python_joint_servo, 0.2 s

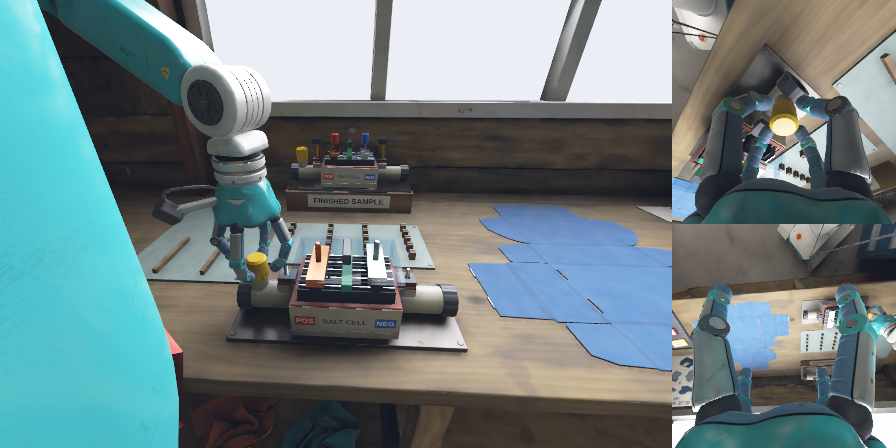R joints 111 17 -52 64 101 -115 -14, 417 29 472, 0 0 -100, 0 100 0, 126, tips 0 -73 123, 72 0 123, 0 72 123, -72 0 123. L joints 31 98 -66 140 -113 60 -166, 236 399 85, 0 1 -100, -72 69 0, 40, tips 0 27 123, 27 0 123, 0 -27 123, -27 0 123. Torso joints 504. Base. Head 53 28. Camera 132 72 320, 54 70 -47, 79 -61 0
right.servo_j([1.945, 0.300, -0.914, 1.108, 1.756, -2.015, -0.245])
right.gripper.move(0.126)
right.move_thumb(0.000, -0.073, 0.123)
right.move_index(0.072, 0.000, 0.123)
right.move_middle(0.000, 0.072, 0.123)
right.move_ring(-0.072, 0.000, 0.123)
left.servo_j([0.548, 1.715, -1.147, 2.438, -1.973, 1.051, -2.895])
left.gripper.move(0.040)
left.move_thumb(0.000, 0.027, 0.123)
left.move_index(0.027, 0.000, 0.123)
left.move_middle(0.000, -0.027, 0.123)
left.move_ring(-0.027, 0.000, 0.123)
torso.move(0.504)
base.move(0.000, 0.000, 0.000)
head.move(0.917, 0.489)

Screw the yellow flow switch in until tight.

left.servo_j([0.544, 1.712, -1.141, 2.435, -1.970, 1.054, -2.828])
left.gripper.move(0.042)
left.move_index(0.028, 0.000, 0.123)
left.move_middle(0.000, -0.028, 0.123)
left.move_ring(-0.028, 0.000, 0.123)
